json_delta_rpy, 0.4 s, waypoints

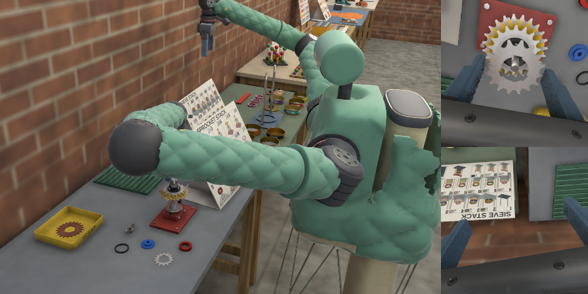R 609 -591 1260, 0 0 -100, 0 100 0, 110. L 569 57 1004, 0 0 -100, 17 99 0, 68. Base. Camera 188 1299 1738, 16 -88 -44, -98 -20 4

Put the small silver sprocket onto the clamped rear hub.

{"right": {"rotation": {"roll": -0.1, "pitch": 0.0, "yaw": 0.0}}, "left": {"position": {"x": -0.7, "y": -0.6, "z": -36.1}, "grip": 0.54}}
